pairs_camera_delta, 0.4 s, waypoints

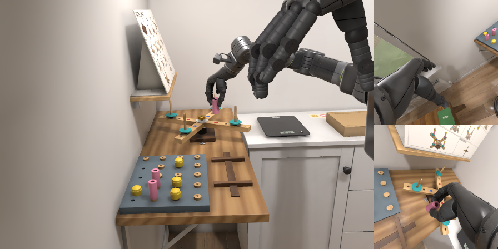R 108 -82 1165, -2 96 29, -62 -24 74, 17, tips 15 30 124, 24 62 125, 7 62 125, -10 42 56, -22 42 51. L 141 -47 351, 5 94 34, 100 -2 -10, 96, tips 15 12 123, 21 -106 124, 4 -106 125, -13 -107 122, -28 -104 102. Base. Camera 526, -5 -94 -34

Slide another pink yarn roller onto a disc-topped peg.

R: position x=+87 y=-49 z=+83 rotation rx=-0.1 ry=-1.1 rz=-0.4 grip=-14 thumb thumb_x=+1 thumb_y=+14 thumb_z=-4 index index_x=-1 index_y=-5 index_z=-1 middle middle_x=+0 middle_y=-7 middle_z=-2 ring ring_x=+0 ring_y=+0 ring_z=+0 little little_x=+0 little_y=+0 little_z=+0 | L: position x=+1 y=-1 z=+0 rotation rx=-0.1 ry=+0.0 rz=+0.0 | base forward=+0 left=+0 turn_left=+0.0
